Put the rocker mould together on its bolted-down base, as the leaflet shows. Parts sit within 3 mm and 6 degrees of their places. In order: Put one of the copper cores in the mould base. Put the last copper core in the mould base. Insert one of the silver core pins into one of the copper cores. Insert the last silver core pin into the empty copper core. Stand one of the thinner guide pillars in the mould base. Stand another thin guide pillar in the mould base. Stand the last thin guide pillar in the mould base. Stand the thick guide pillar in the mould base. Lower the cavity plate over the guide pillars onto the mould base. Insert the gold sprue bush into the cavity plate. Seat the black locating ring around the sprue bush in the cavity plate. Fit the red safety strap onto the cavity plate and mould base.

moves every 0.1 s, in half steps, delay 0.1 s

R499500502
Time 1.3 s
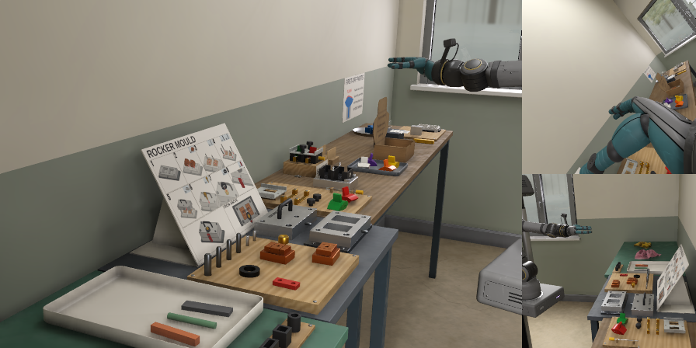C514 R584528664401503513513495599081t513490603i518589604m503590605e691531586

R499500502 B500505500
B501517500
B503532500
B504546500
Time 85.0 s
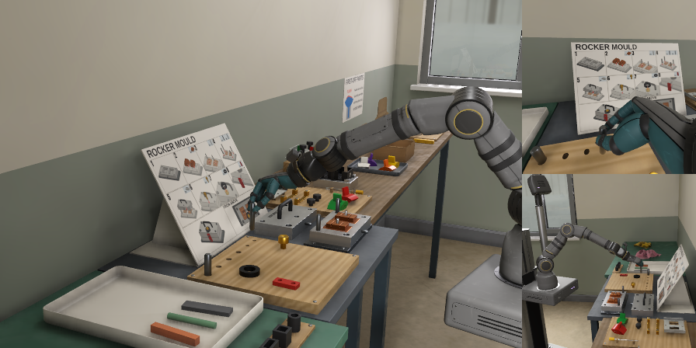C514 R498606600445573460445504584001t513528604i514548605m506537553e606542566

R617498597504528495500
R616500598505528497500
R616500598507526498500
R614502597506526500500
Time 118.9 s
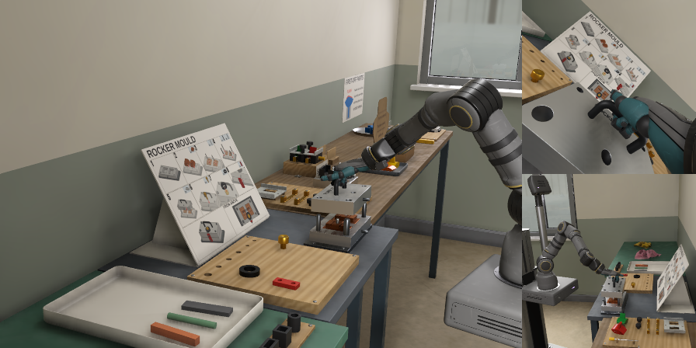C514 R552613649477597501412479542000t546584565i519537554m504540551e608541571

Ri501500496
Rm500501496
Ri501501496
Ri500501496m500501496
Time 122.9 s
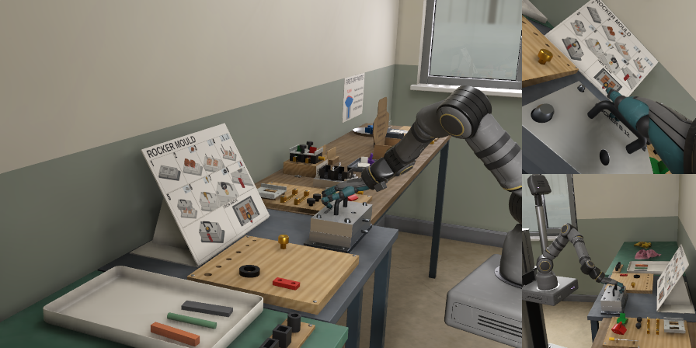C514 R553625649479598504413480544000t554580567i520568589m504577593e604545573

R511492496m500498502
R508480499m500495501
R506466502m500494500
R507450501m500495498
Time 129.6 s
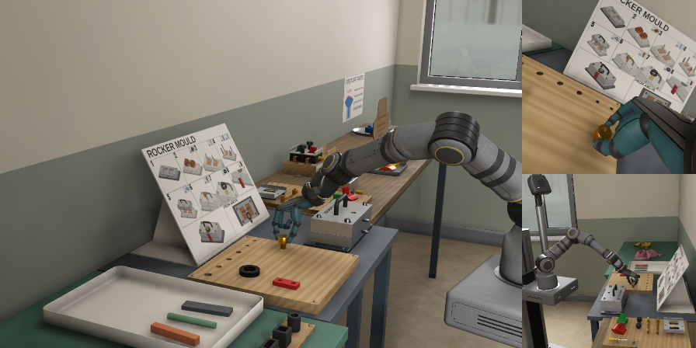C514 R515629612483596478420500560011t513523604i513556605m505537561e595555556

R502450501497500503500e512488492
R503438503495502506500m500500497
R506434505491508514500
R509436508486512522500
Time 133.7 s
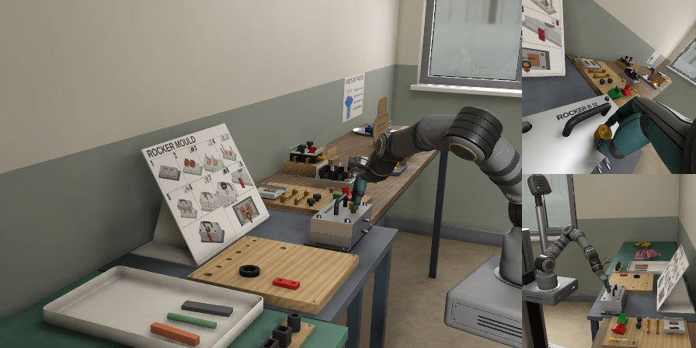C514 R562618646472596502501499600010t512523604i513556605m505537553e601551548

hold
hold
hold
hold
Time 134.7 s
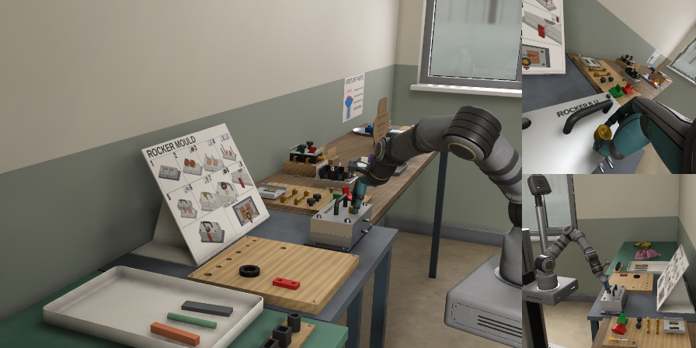C514 R562620646472596502501499600014t513521604i513558605m505537553e601551549

Rt500491500i500508500m500500503
Rt500487500i500513500m500500505
Rt500486500i500513500m500500506
Rm500500505
Rm500500504
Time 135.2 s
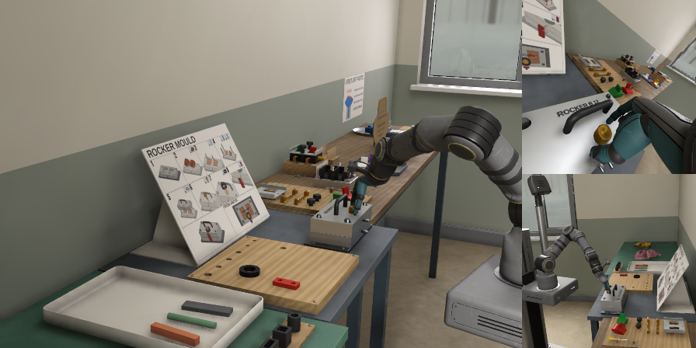C514 R562620646472596502501499600031t512510604i513570606m505537558e601551549

Rm500500503
hold
hold
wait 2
R502490501499502502500
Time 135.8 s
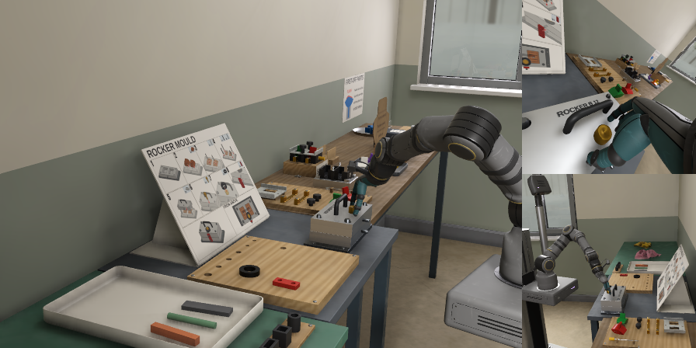C514 R562620646472596502501499600038t512505604i513574606m505537562e601551549

R507474501497502503500e506496492
R511462499492502509500e517482499
R510458498485502521500e529466512
R508464496477504530500e539452525
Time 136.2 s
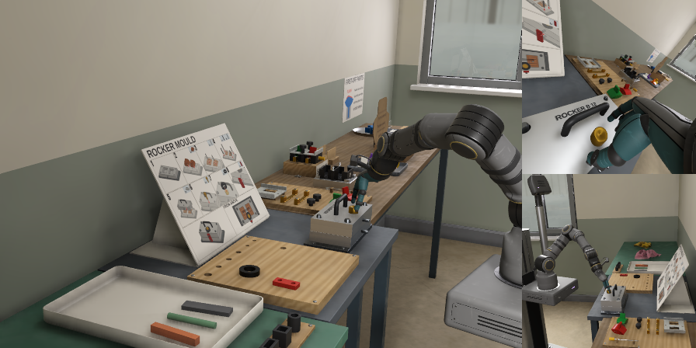C514 R563616646470595500502501600038t512505604i513574606m505537562e602550548

R504472495473504535500e546448536
R502478494471506538500
R498482493469504539500
R492482485469502539500
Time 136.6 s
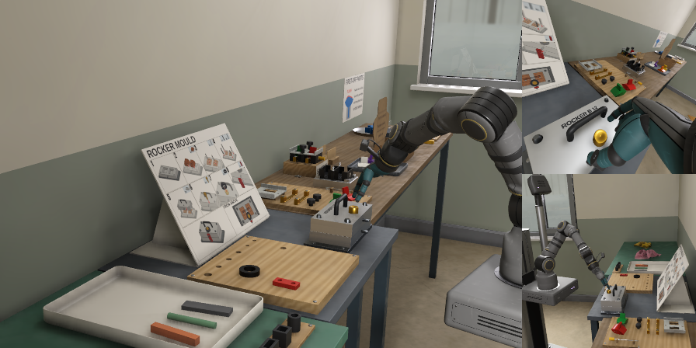C514 R563611644452587487503516599038t512505604i513574606m505537562e608543553

R482478475472496539500
R467474459475488539500
R448474443480480536500
R430476425488472532500e546476520
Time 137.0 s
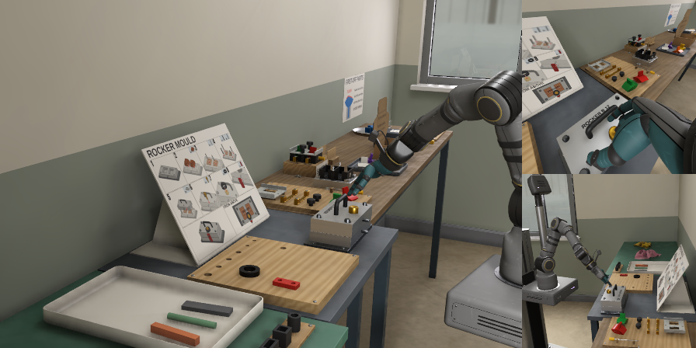C514 R559607639435571473495531595038t512505604i513574606m505537562e618535560

R415480415501464524500e528486508
R403486404510460516500e510496498
R398492401517458511500e492504488
R397498399522458508500e478512479
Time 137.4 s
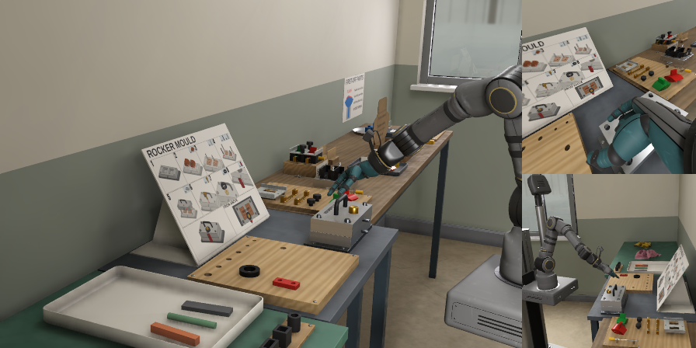C514 R545604625433562460472529592038t512505604i513574606m505537562e624532562

R397504399523460507500e466518472
R395512401525462505500e455526467
R398522401526462504500e447534463
R400532402524464502500e443542462
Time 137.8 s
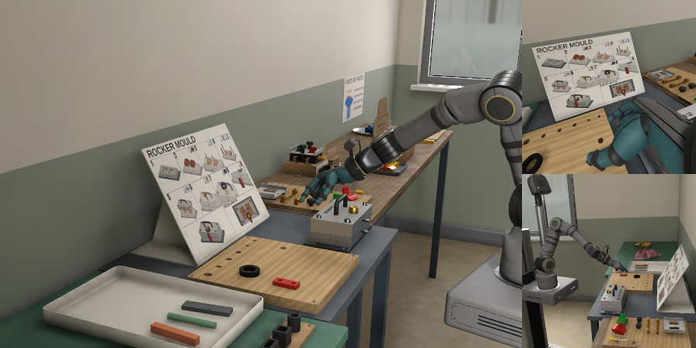C514 R528605608440566454451516586038t512505604i513574606m505537562e619535558

R404542403523466504500e440550460
R407552406519468503500
R410564408517470501500
R418572415514472502500
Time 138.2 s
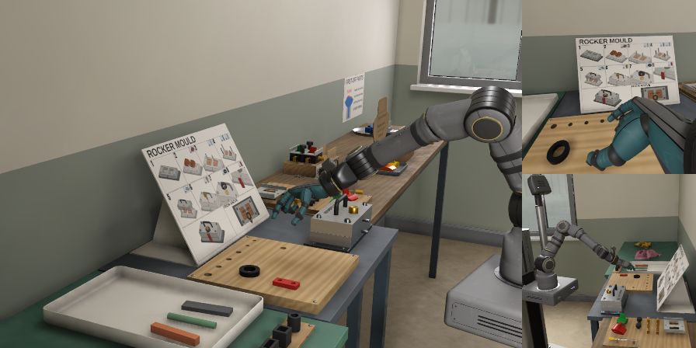C514 R512612592449571452435505576038t512505604i513574606m505537562e609542551

R429576426511476499500
R444570439508480499500
R458556457
R475538474503494500500
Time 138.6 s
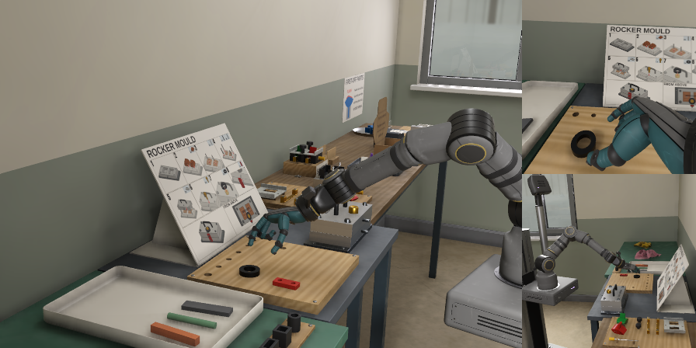C514 R501624579456575450426500567038t512505604i513574606m505537562e600553547

R488520487
hold
hold
hold
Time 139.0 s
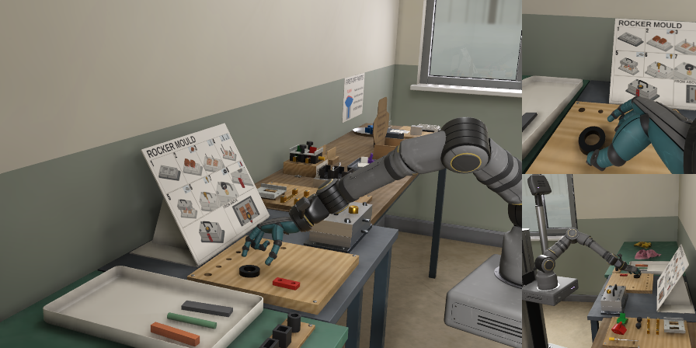C514 R499628577457575450425500566038t512505604i513574606m505537562e597557546

R495508496
R491516489
R486522486
R488522487
R489520488
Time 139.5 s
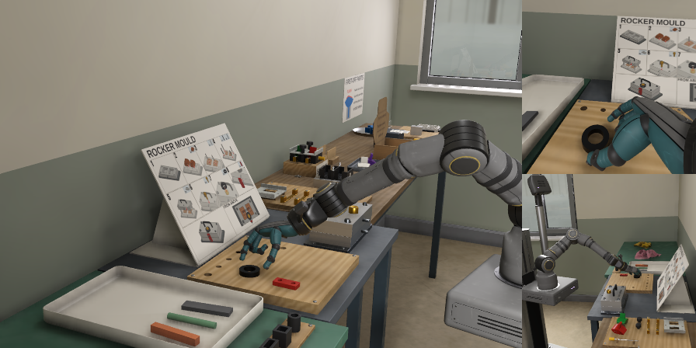C514 R497630575457575450424500566038t512505604i513574606m505537562e596558546

R491518489e492518491
Re495514490
hold
hold
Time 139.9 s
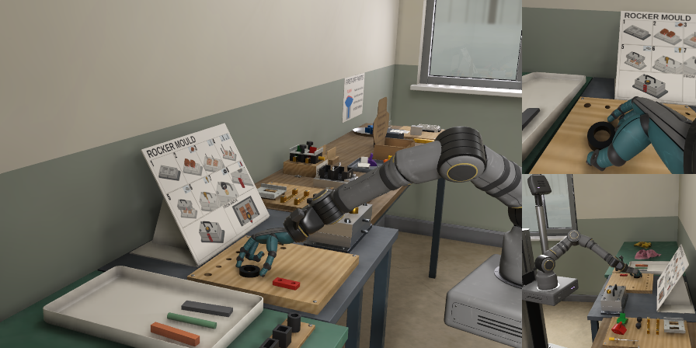C514 R495633573457575450425500566038t512505604i513574606m505537562e595561545

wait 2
Rt500506500i500496500
hold
Ri500496500
Rt500504500i500496500
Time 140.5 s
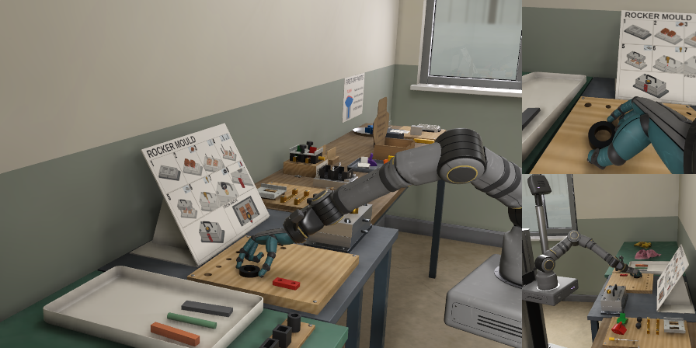C514 R495633573457575450425500566033t512508604i513571606m505537562e595561544

Rt500504500i500496500
Ri500495500
Rt500504500i500495500
Rt500502500i500497500
Rt501508499i501491499m500500499
Rt501515498i502485498m500500497
R502488501t501516497i502484497
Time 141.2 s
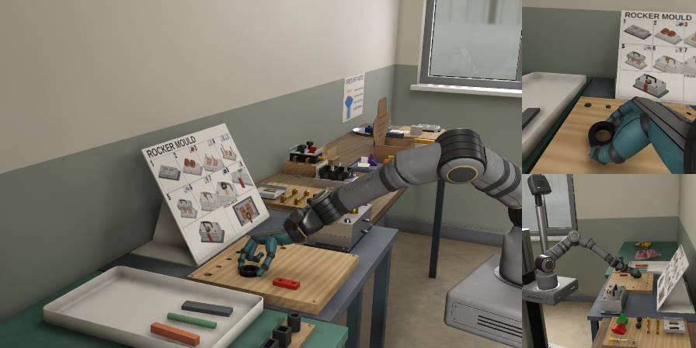C514 R495633573457575450425500566026t513512604i512566606m505537562e595561544

R502468504499502502500t501518497i502482496m500500497
R508440509495504506500m500500497
R516412519488508514500
R533396533483514517500m500500497
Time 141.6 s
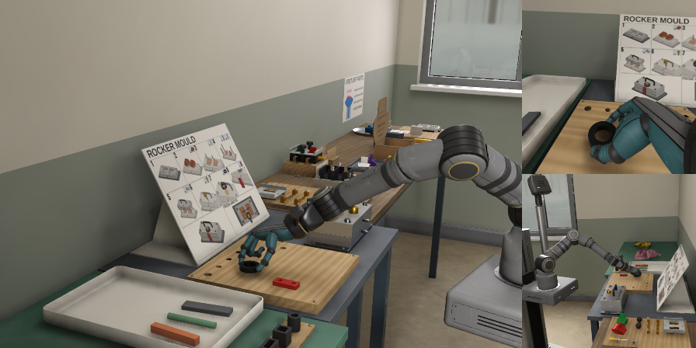C514 R495630573456575450425500566025t512513604i513564605m505537558e596559545

R548394551482518519500
R567406570483522514500
R581422584484524510500t502518497m500500498e562436523
R592442596485526506500
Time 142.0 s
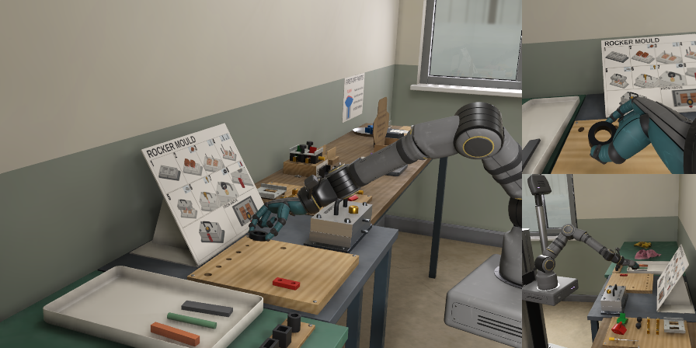C514 R502613580444565449432499573025t512513604i513564605m505537555e604548547

R597458603486528504500
R601474607490528502500m500501498
R603486608493528499500
R603494608497528497500
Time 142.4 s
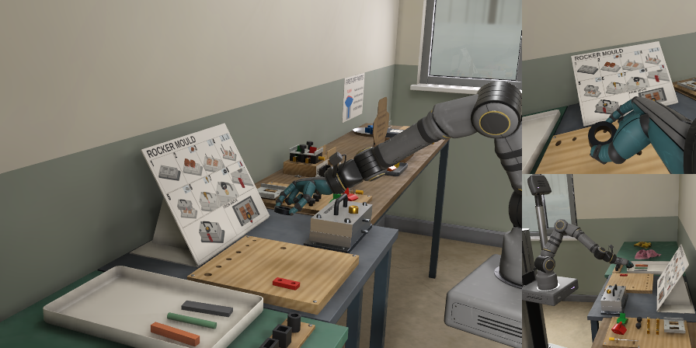C514 R516604596435560453443503582025t512513604i513564605m505537554e614539552

R603496608498530496500e541472529
R603498608502530494500
R603498608505530494500
R601500607506530492500
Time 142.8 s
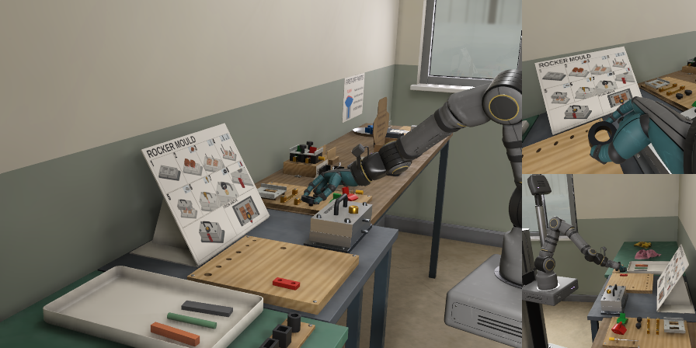C514 R533604614429560464458505590025t512513604i513564605m505538552e621534557

R601500607509530492500
R600502605510530488500
R598508604513528485500
R583522591511524481500
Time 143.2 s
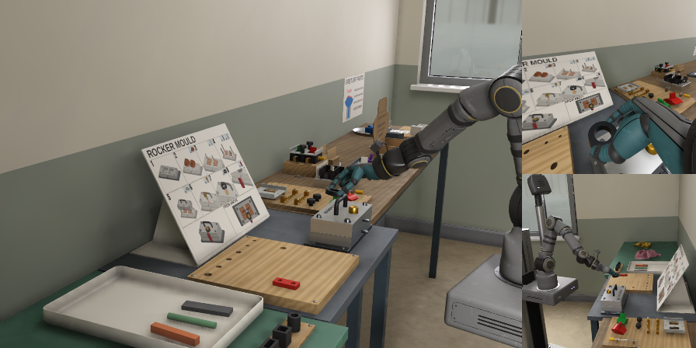C514 R549604632427565479474502596025t512513604i513564605m505538552e625532561

R564542573507518477500
R539554546502512479500
R521554525502506486500t503519497i501484497
R509542511
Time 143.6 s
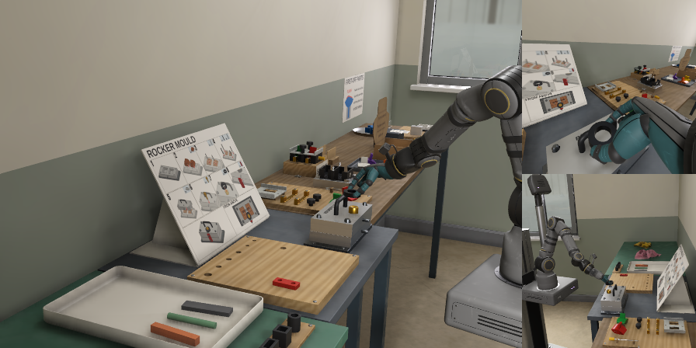C514 R561609645433573490485500599025t512513604i513564605m505538552e621533563

hold
hold
hold
hold
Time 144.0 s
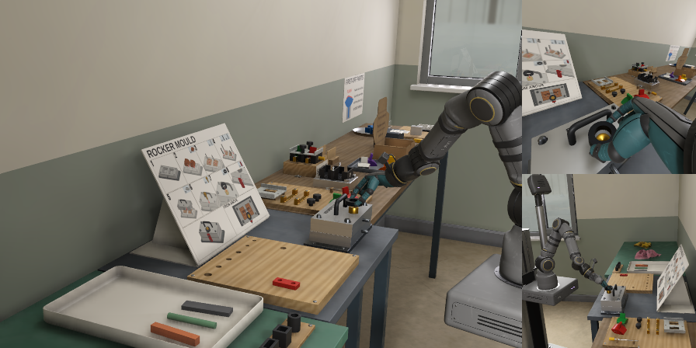C514 R563615646435575491486500599025t514514605i512565605m505538552e615536563

R499502502
R499504502503500500500
R499508502t501517496i502483496
R500510500
R502512501
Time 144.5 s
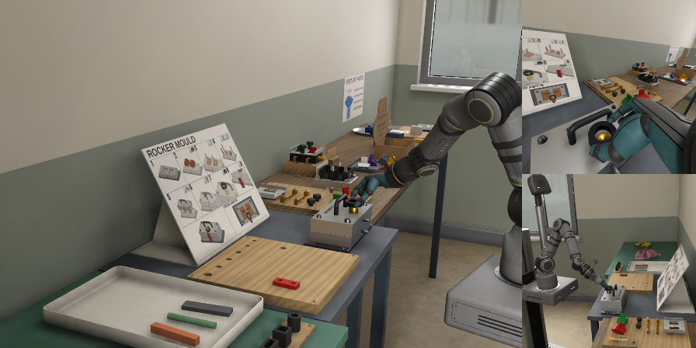C514 R562615646435576492486499599025t514514605i512565605m505538552e614537563

R502514501
R502518501
R500520500
R500518500
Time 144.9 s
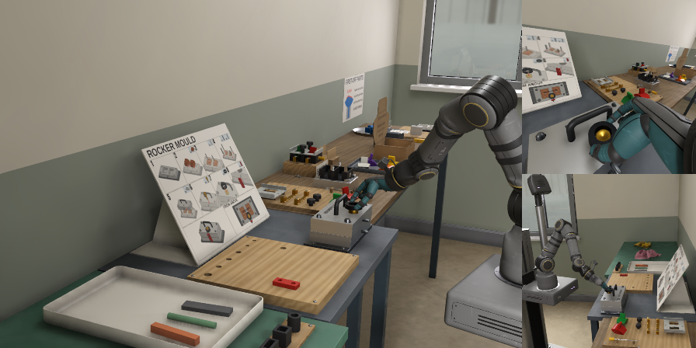C514 R562618646435576492486498599025t514513604i512565605m505538552e612538563

R500512503t500518497
R500506503
hold
hold
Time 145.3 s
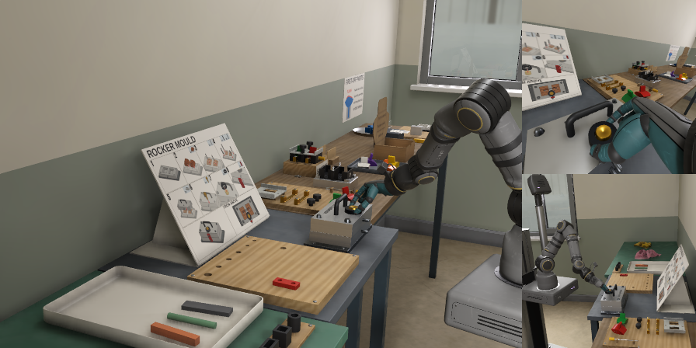C514 R562620646435576492486498599025t513513604i512565605m505538552e609540563

R500500500
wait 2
Rt500509499i501491499
Rt500499500i500499500
Ri500501500
Rt500498500i500501500
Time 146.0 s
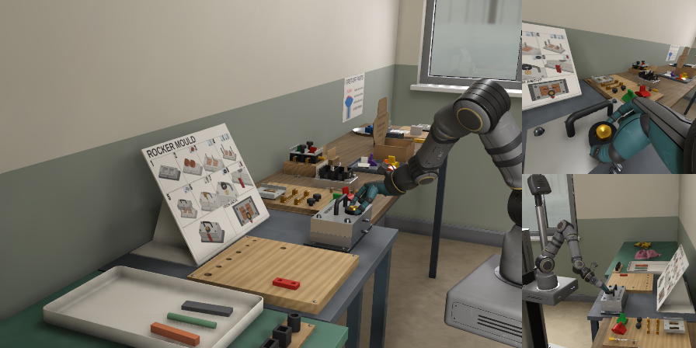C514 R562620646435576492486498599026t513513605i512565605m505538552e609540563

Rt500498500i500502500
Rt500497500i500502500
Rt500494500i501507500m500499504
Rt500495500i501505500m500500505
Rt500497500m500500506
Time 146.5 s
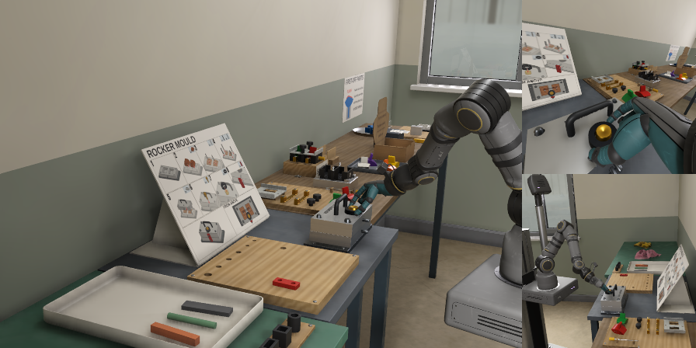C514 R562620646435576492486498599034t513508605i512571605m505537554e609540563

Rm500500505
Rm500500504e509494508
Rm500499504e524484521
Re538474532
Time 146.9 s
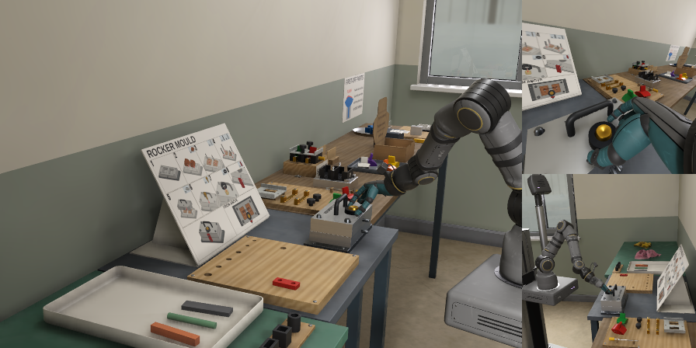C514 R562620646435576492486498599036t513506605i513572605m505537560e609540563

R502500501e546472536
R509492502499500502500e552470534
R519478503497500503500
R527466499492504509500
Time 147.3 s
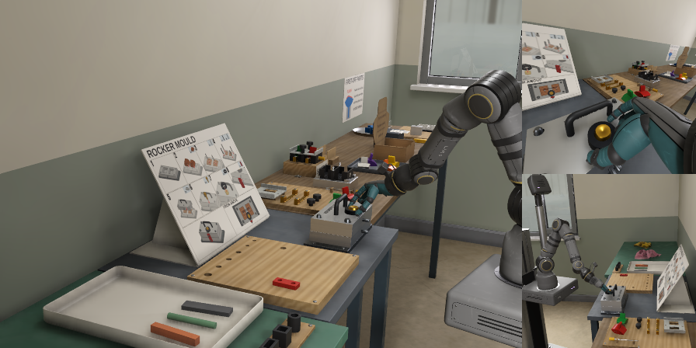C514 R563620646435575492486499599036t513506605i513572605m505536562e616536568

R528462492483508517500
R524470484474514525500
R515478479469516531500
R505486470464516530500
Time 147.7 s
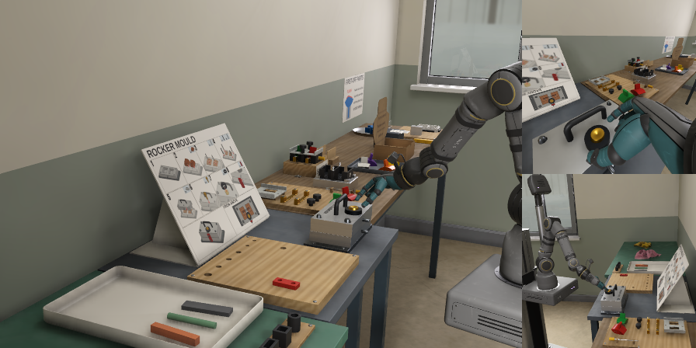C514 R567614644427568488491507599036t513506605i513572605m505536562e628530571

R492490457461514527500
R481494436458512519500
R469496416457510511500
R457500396460508500500
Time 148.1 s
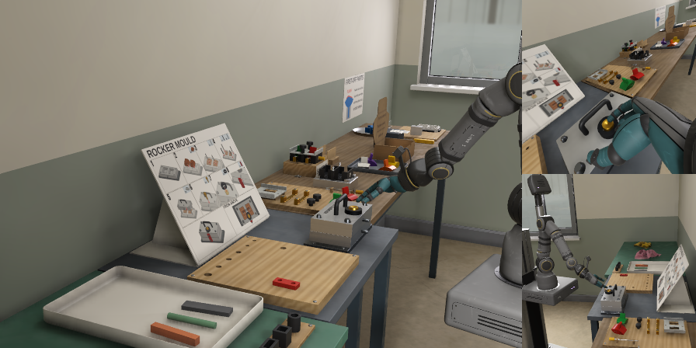C514 R565612636417553482496527596036t513506605i513572605m505536562e638528573

R449498381468504488500
R447498377478500479500
R450496382491496474500
R455498392499494473500
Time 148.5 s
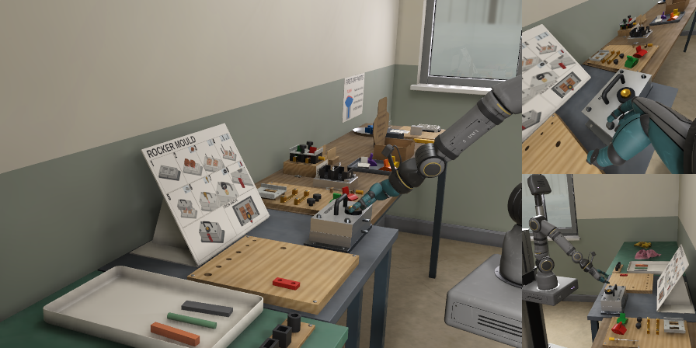C514 R557612618420554475501543590036t513506605i513572605m505536562e648528574

R451498388509494471500
R447498377518494466500
R442496367528496466500
R440496363536500467500
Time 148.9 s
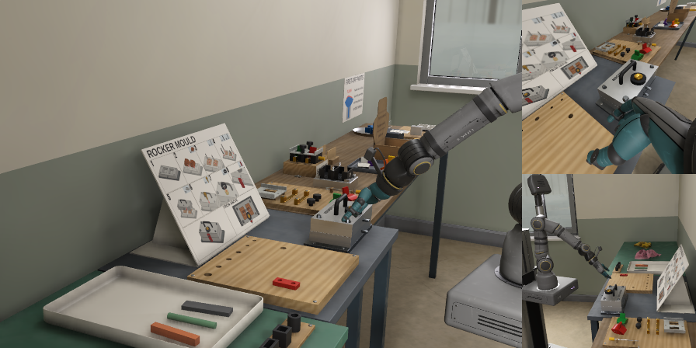C514 R550612599431569476506538592036t513506605i513572605m505536562e646528570

R440496360539504473500
R440498360541508480500
R440502360537514487500
R436510365535522493500e386550422
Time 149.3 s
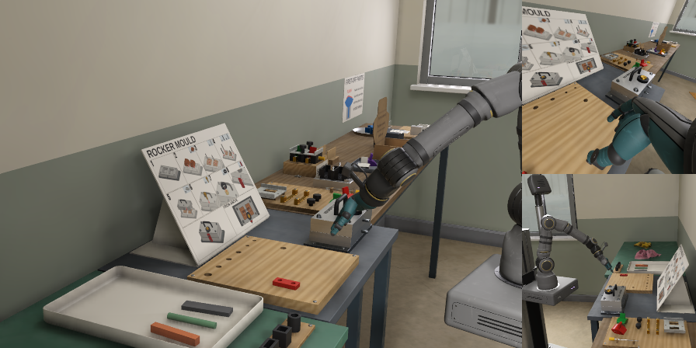C514 R540612577442582494512515598036t513506605i513572605m505536562e634529565

R430526375527530496500
R426542393521538500500
R428556424512540502500
R435566456504540501500
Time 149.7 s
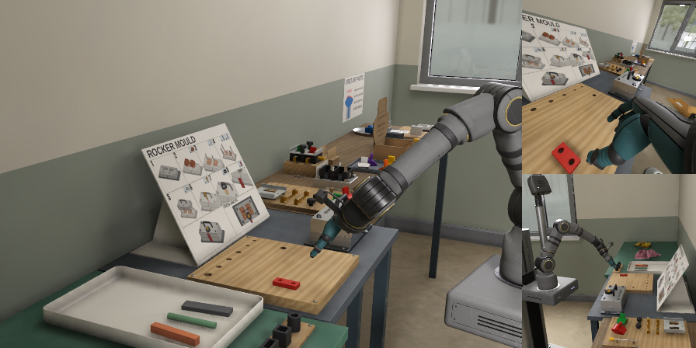C514 R529616557446582517530500596036t513506605i513572605m505536562e614539552

R448562484499530502500
R462552502
R475532508
R489516507
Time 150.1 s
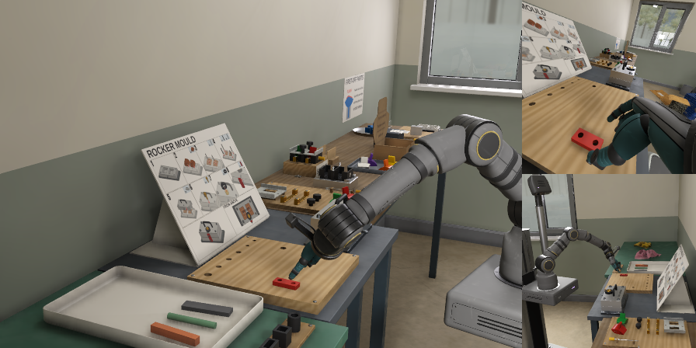C514 R521626554449582526545499589036t513506605i513572605m505536562e600554545

hold
hold
hold
R492508506t500501500i500499500
R484518510500502500500t500506500i500495500
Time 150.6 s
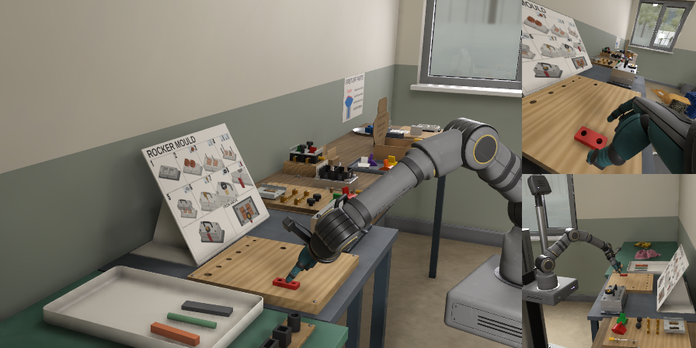C514 R520627555449582526545500589036t513506605i513572605m505536562e599555545

R480524512t500510500
R481524513t500504500i500495500
R485522511t500504500i500495500
R487518510t500503500i500495500
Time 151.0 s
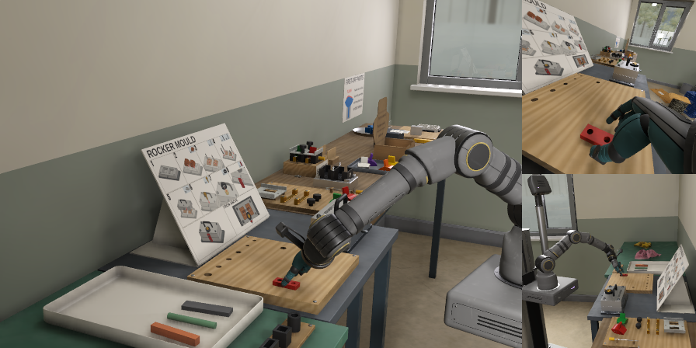C514 R517631556449582526546500589027t513512605i513567605m505536562e596559545

R490512505t500506499i500493499m500500499
R495506503t500501500i500498500m500501500
Rt500506499i500494499
Rt500499500i500502500m500500501
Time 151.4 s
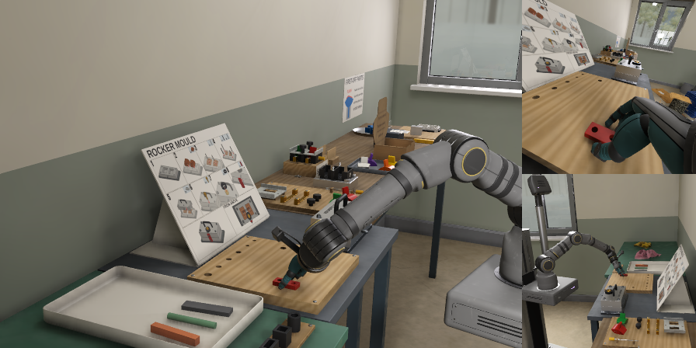C514 R515633557449582526546500589021t513516604i513562605m505537562e595561545

Ri500502500
hold
Rt500504501i500497501
Rt500504500
Rt500505500i500496500
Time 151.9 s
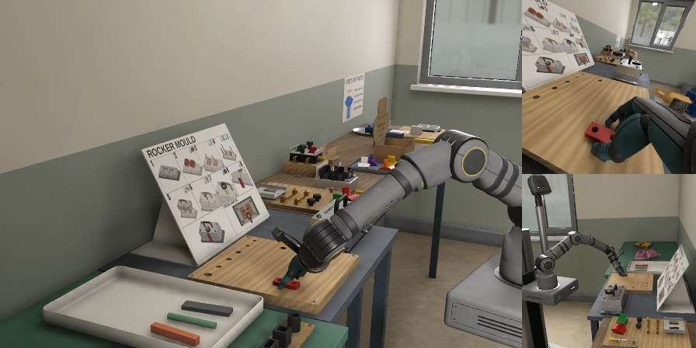C514 R515633557449582526546500589021t513516604i513563605m505536563e595561545

Rt500505500i500494500
Ri500494500
Rt500504500
Rt499500500i500498500
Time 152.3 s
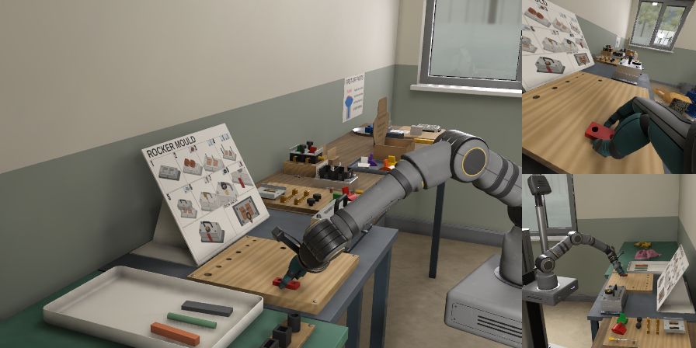C514 R515633557449582526546500589012t513522605i513557606m505536563e595561545

Rt500506498i501493498m500500499
Rt501512497i502487496m500500497
Rt501517495i502483494
R502488504499500502500t500511497i501489497m500500497
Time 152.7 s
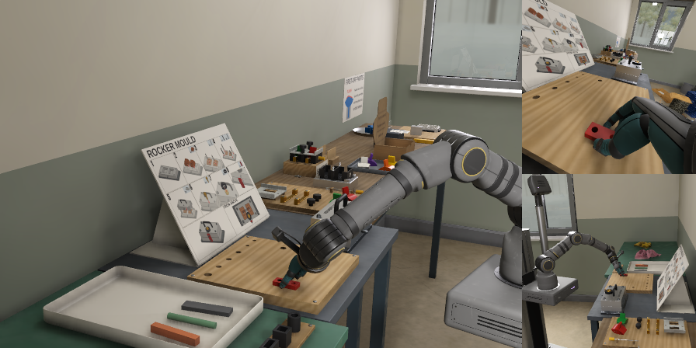C514 R515633557449582526546500589011t513522604i513555605m506536562e595561545

R502470504496500505500t500507498i500494498m500500497
R507446511491500516500
R512426520484500534500i501494498m500500497
R522418539476504550500e575400529
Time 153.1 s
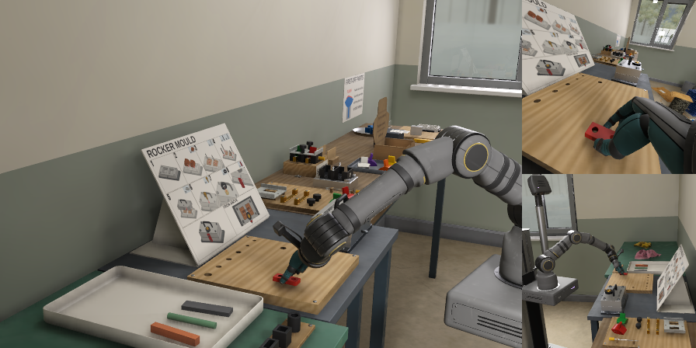C514 R515630557447581525545503589011t513523604i513555605m506537558e596558546

R530420557468506559500e591396538
R541434572461510561500m500500497
R548448583455516559500
R554466588449520554500
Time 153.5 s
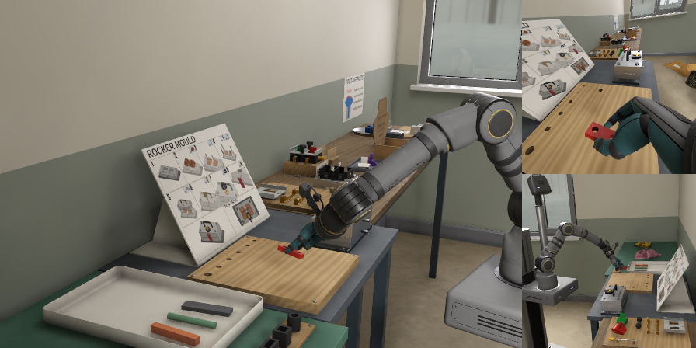C514 R518617564425564515542530586010t513523604i513555605m506537556e609542552

R557478590446522551500
R560490587444524547500
R562496584441528545500
R565502578440530541500
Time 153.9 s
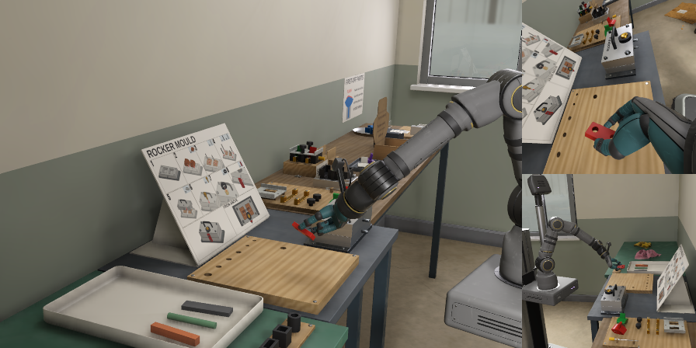C514 R526611578410542509537564567010t513523604i513555605m506537554e624532561

R564504576438532536500
R563506571438532534500i501492498m500501500
R561508570437534531500
R561508567437534531500t501509498i502490498m500501499
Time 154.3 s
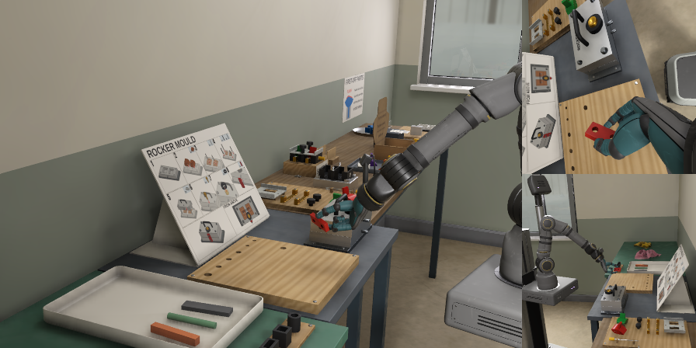C514 R537611591404525514528590534010t513523604i513555605m506537554e635529567

R559506566437536528500t501507498i502492498
R558506565437536528500t501509498i502490498
R555506565437538525500t501511498i501489497
R555506565435538524500t501512497i501487496
